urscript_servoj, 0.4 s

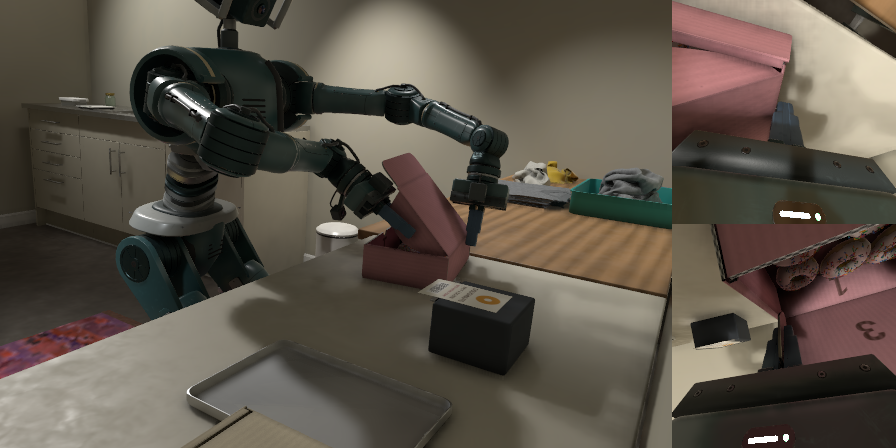R joints 79 39 -100 126 16 -87 101, 494 -122 905, 83 -4 -55, 8 100 5, 3. L joints 91 13 -106 54 116 -68 -56, 590 39 861, -2 -32 -95, 100 -3 -2, 0. Torso joints 345. Base. Camera 721 -1096 1157, -35 91 -24, 93 37 5
servoj([1.3807, 0.6879, -1.7464, 2.2077, 0.2827, -1.5124, 1.7685]) # right
rq_move(249) # right
servoj([1.5805, 0.2200, -1.8429, 0.9361, 2.0229, -1.1832, -0.9833]) # left
rq_move(255) # left
set_torso([0.345])
set_base([0.000, 0.000, 0.0000])

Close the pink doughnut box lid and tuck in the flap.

servoj([1.3767, 0.6830, -1.7389, 2.2068, 0.2930, -1.5196, 1.7761]) # right
rq_move(212) # right
servoj([1.5808, 0.2210, -1.8424, 0.9384, 2.0218, -1.1814, -0.9812]) # left
rq_move(246) # left
set_base([0.000, 0.000, -0.0001])
